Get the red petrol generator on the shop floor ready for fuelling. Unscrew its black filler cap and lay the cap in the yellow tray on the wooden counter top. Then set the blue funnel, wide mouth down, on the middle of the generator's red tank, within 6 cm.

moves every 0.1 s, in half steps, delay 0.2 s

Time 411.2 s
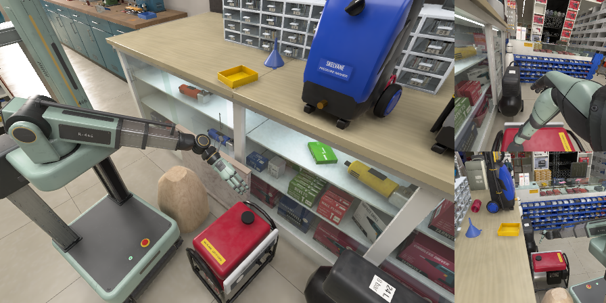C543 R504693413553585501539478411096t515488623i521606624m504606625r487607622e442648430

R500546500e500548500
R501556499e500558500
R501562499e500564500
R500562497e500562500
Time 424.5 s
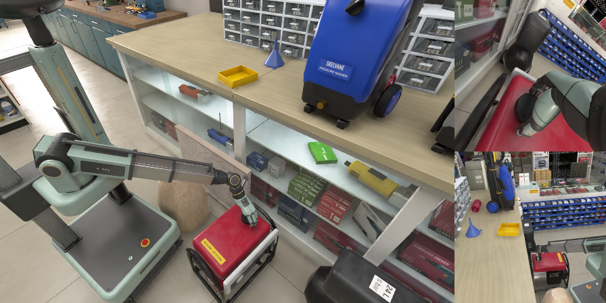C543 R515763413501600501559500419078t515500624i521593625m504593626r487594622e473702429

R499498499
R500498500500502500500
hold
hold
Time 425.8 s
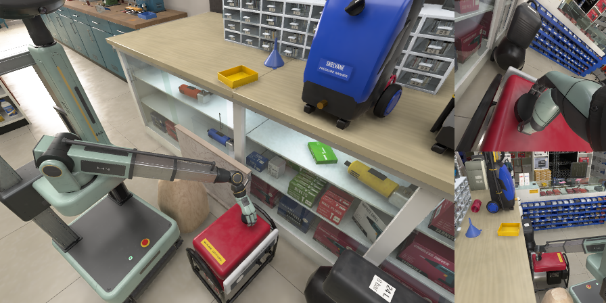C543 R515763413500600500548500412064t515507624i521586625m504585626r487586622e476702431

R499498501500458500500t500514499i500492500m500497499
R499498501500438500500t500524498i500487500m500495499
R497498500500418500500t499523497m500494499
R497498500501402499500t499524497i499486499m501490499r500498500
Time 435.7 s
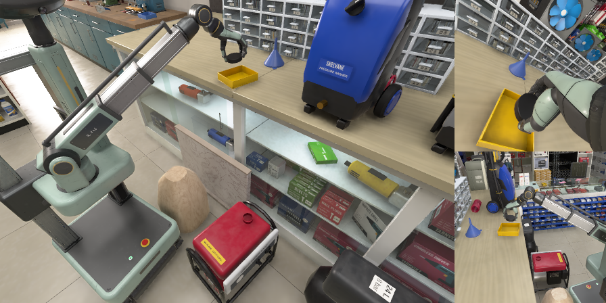C543 R503596512512599507589486543059t516510624i521583625m504584626r488580622e455561481

R511568509492484512500
R505544503
hold
hold
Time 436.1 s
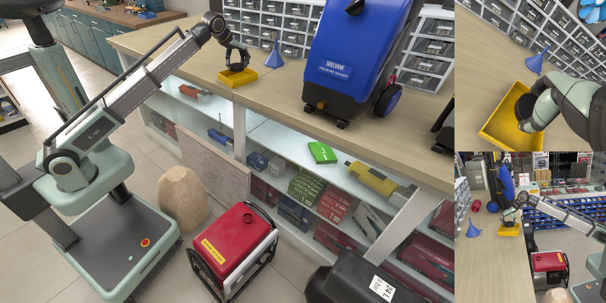C543 R505608515501600500581499558059t516510624i521583625m504584626r488580622e465568484

hold
R500500497
R500504497
R500508497
R499510499
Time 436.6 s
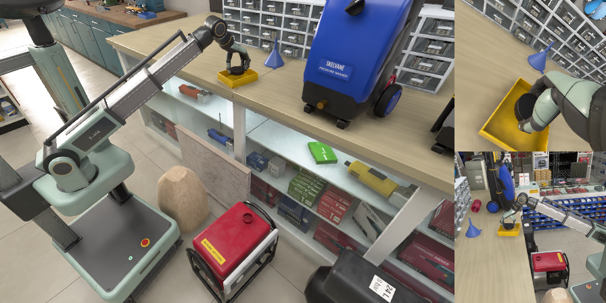C543 R505611515500600500581500559059t516510624i521583625m504584626r488580622e466571484

R499512499
R499512499
R501512499
R501512499
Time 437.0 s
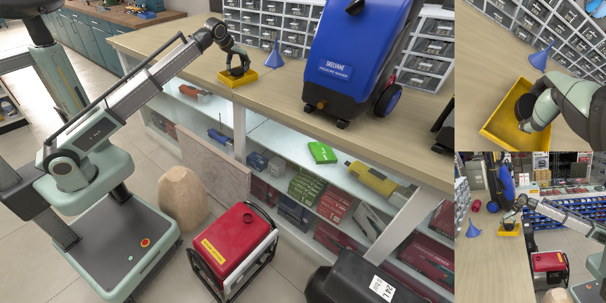C543 R505613515500600500581500559059t516510624i521583625m504584626r488580622e466572484

R500512497
R500512497
R500512497
R500512497
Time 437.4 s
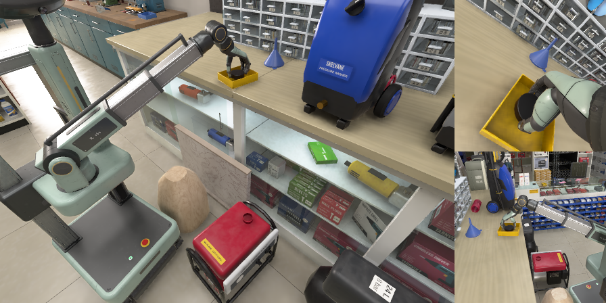C543 R505615515500600500581500559059t516510624i521583625m504584626r488580622e466575484

R500512497
R500512497
R500512497
R500512497
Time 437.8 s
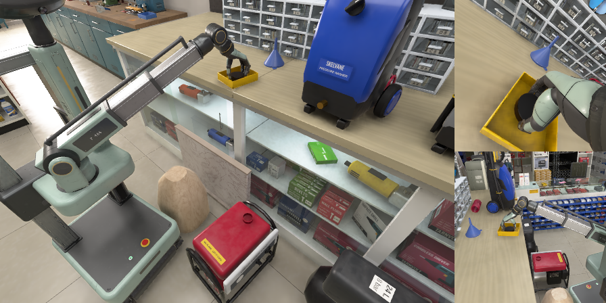C543 R505618515500600500581500559059t516510624i521583625m504584626r488580622e466577484

R499512499
R500498497
Rt499518498r500498500
hold
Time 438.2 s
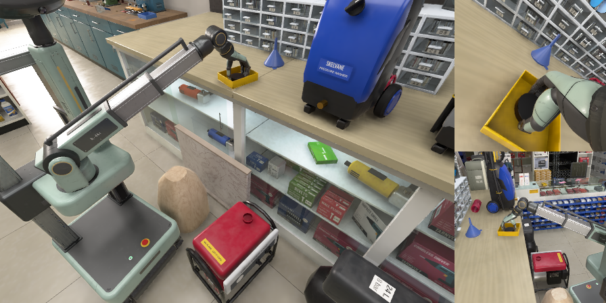C543 R505619515501600500581499559059t516509624i521583625m504584625r488580622e465578483

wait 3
R499496499t500514499i499492500m501495499
Rt500505500i500497500m500498500r500499500
R499494499t500499500i500501500m500501500r500501500
hold
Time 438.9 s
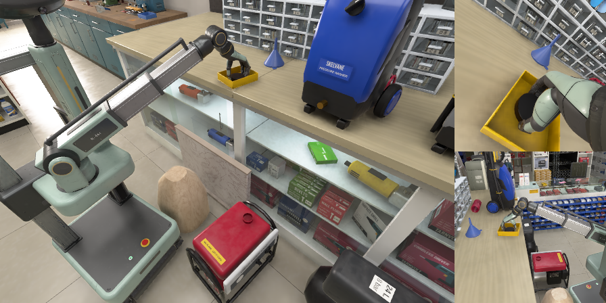C543 R505619515500600500581500559059t515509624i521583625m504584625r487580622e465578483

Ri500501500m500501500r500501500
R501496499t500499500i500501500m500501500r500502500
Rt500497500i500503500m500503500r500503500
Rt500494500i500506500m500506500r500508500
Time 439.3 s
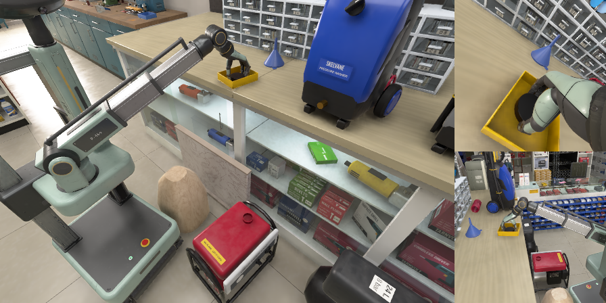C543 R505619515500600500581500559063t516507624i522585625m504585625r487582622e465578484

R500498497t500496500i499505500m500505500r500508500
Rm500502500
R500496497
R500486497e500488500
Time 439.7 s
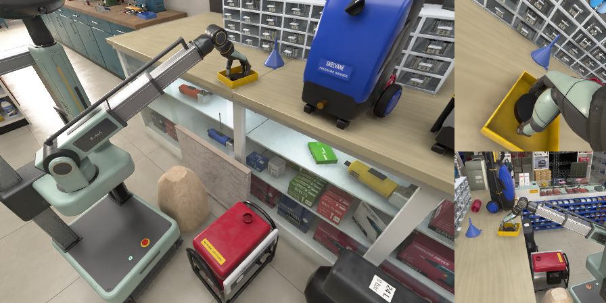C543 R505619515500600500581500559073t516503624i521591625m504591625r487590622e466577484

R500472497t500501500e500474500
R500456497e500458500
R500444497e500446500
R500440497e501444501
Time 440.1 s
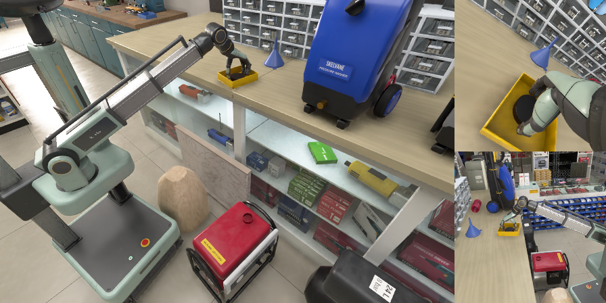C543 R505617515500600500581500559073t515503624i521591625m504591625r487591622e466576484

R499440499e499442501
R499446499e500448500
R499448499e499450501
R500454497e500454503
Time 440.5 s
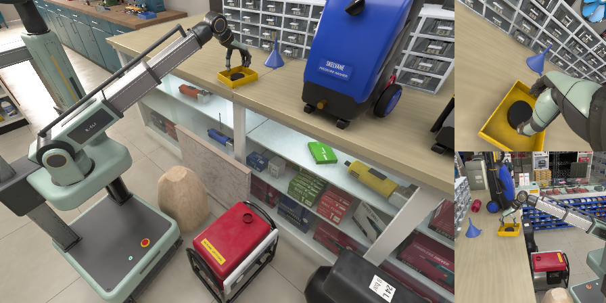C543 R505606515500600500581500559073t515503624i521591625m504591625r487591622e466566484

R500448497e501452501
R500446497e500448500
R500446497e501450501
R500450497e500450503
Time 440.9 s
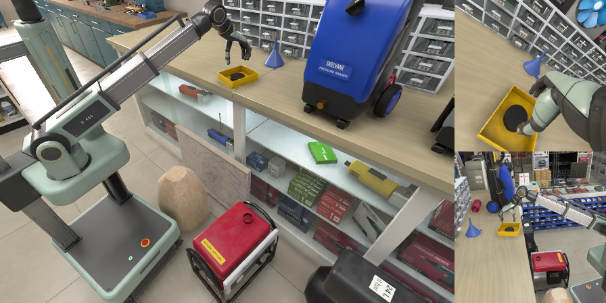C543 R505598515500600500581500559073t515503624i521591625m504591625r487591622e465558484

R500448497e500450500
R500452497e500452503
R500448497e500450500
R500450497e500452503
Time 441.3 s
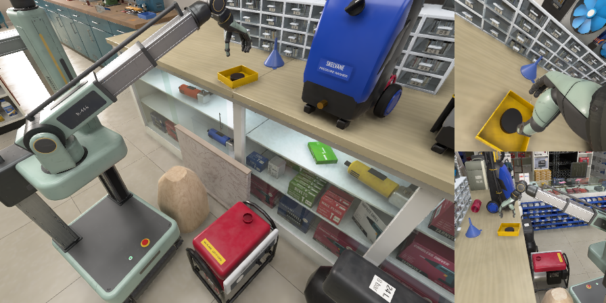C543 R505589515500600500581500559073t515503624i521591625m504591625r487591622e466549484

R500450497e500452503
R500458497e500458500
R500470497
hold
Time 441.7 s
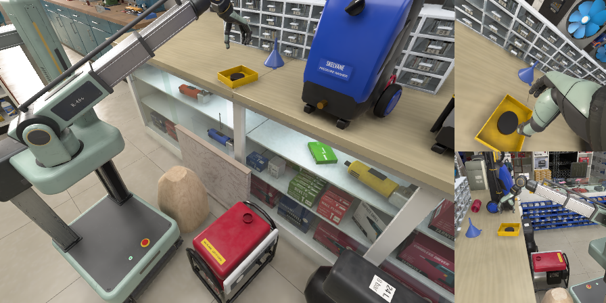C543 R505581515500600500581500559073t515503624i521591625m504591625r487591622e466541484

hold
hold
R501494499503504497500
R506492500507510496500
R511492503513518494500
